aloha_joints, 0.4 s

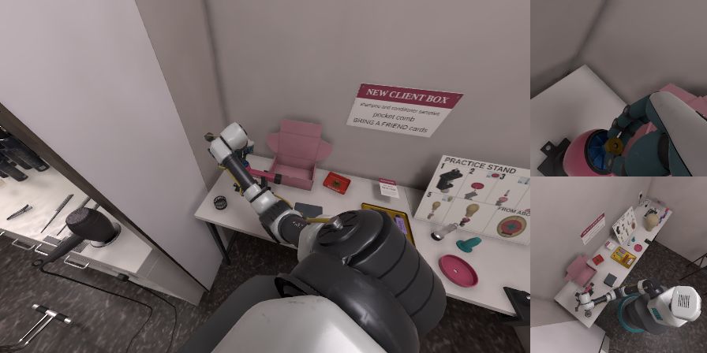R joints 31 16 85 -12 -90 44, 551 -416 205, 1 1 -100, 62 -79 0, 14, tips 15 32 124, 24 62 125, 6 61 125, -10 42 56, -22 42 51. Torso joints 455. Base. Head -45 47. Camera 48 -61 738, 48 -48 -73, -71 -71 0
[0.541, 0.274, 1.477, -0.215, -1.562, 0.772, 0.14, 0.015, 0.032, 0.124, 0.024, 0.062, 0.125, 0.006, 0.061, 0.125, -0.010, 0.042, 0.056, -0.022, 0.042, 0.051, 0.455, 0.000, 0.000, 0.000, -0.788, 0.817]

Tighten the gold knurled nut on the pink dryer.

[0.818, 0.152, 0.977, -0.552, -1.828, 1.535, 0.00, 0.018, 0.047, 0.119, 0.023, 0.054, 0.122, 0.006, 0.054, 0.123, -0.011, 0.043, 0.056, -0.022, 0.042, 0.051, 0.455, 0.000, 0.000, 0.000, -0.785, 0.814]
